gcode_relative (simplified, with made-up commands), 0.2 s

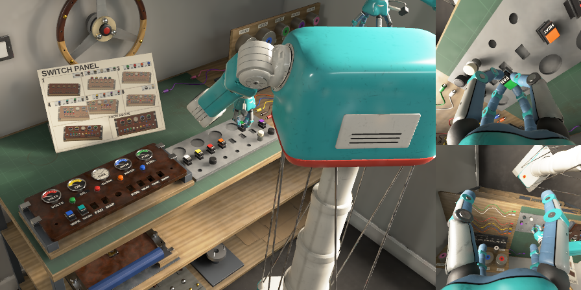R 388 -160 472, 0 0 -100, 0 100 0, 126, tips 0 -73 123, 72 0 123, 0 72 123, -72 0 123. L 440 220 80, 1 -1 -100, -57 82 -1, 13, tips 0 13 123, 19 0 123, 0 -13 123, -18 0 123. Base. Camera -996 509 1111, 78 -11 -62, -9 -99 6

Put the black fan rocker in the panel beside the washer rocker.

T2 G91 G1 X-22.7 Y27.5 Z22.5 A0.0 B0.0 C0.0 S0.4
